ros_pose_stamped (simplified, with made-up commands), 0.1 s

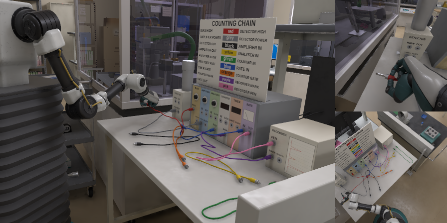R 557 -292 873, 31 43 -85, 80 -59 -1, 1, tips 18 35 106, 19 57 108, 7 45 63, -10 43 56, -22 42 51. Base. Camera -703 -1078 1266, 85 45 -27, 47 -88 3
pose: {position: {x: 0.5571, y: -0.2916, z: 0.8732}, orientation: {x: -0.859, y: -0.432, z: -0.244, w: 0.126}}
gripper: {position: 0.0013}
thumb: {thumb_x: 0.0176, thumb_y: 0.0346, thumb_z: 0.1057}
index: {index_x: 0.0192, index_y: 0.0570, index_z: 0.1077}
middle: {middle_x: 0.0066, middle_y: 0.0448, middle_z: 0.0625}
ring: {ring_x: -0.0098, ring_y: 0.0427, ring_z: 0.0559}
little: {little_x: -0.0220, little_y: 0.0420, little_z: 0.0509}
base: {forward: 0.0000, left: 0.0000, turn_left: 0.000}

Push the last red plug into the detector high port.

pose: {position: {x: 0.5590, y: -0.2907, z: 0.8732}, orientation: {x: -0.862, y: -0.428, z: -0.243, w: 0.124}}
gripper: {position: 0.0000}
thumb: {thumb_x: 0.0187, thumb_y: 0.0416, thumb_z: 0.1027}
index: {index_x: 0.0194, index_y: 0.0501, index_z: 0.1037}
middle: {middle_x: 0.0066, middle_y: 0.0448, middle_z: 0.0624}
ring: {ring_x: -0.0100, ring_y: 0.0423, ring_z: 0.0562}
little: {little_x: -0.0216, little_y: 0.0417, little_z: 0.0512}
base: {forward: 0.0000, left: 0.0001, turn_left: 0.000}
